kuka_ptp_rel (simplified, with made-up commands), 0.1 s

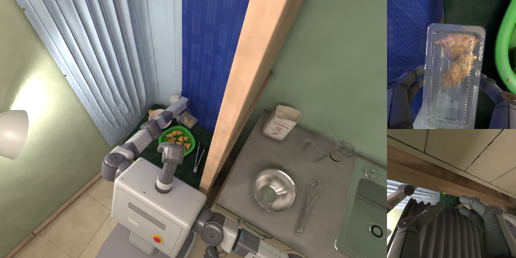R joints -24 97 -66 126 -121 -76 -66, 175 -259 219, 74 59 -32, 4 -51 -86, 30, tips 0 -24 145, 12 23 147, -12 23 146. L joints 86 8 -47 18 62 -66 -7, 827 273 22, 8 -27 -96, -99 10 -11, 94, tips 0 57 144, 12 -55 146, -12 -54 146. Torso joints 42. Camera 3 -191 1605, 43 20 -88, 50 -87 5

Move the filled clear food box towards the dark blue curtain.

R: PTP_REL {A1 -0.02, A2 0.03, A3 -0.03, A4 0.06, A5 -0.01, A6 -0.05, A7 -0.08}
R: GRIP(30.2)
L: PTP_REL {A1 -0.99, A2 5.21, A3 -6.04, A4 9.56, A5 4.13, A6 -0.01, A7 5.10}
L: GRIP(112.8)
L: SET_thumb({thumb_x 0.0, thumb_y 2.3, thumb_z -0.3})
L: SET_index({index_x 0.0, index_y 1.2, index_z 0.1})
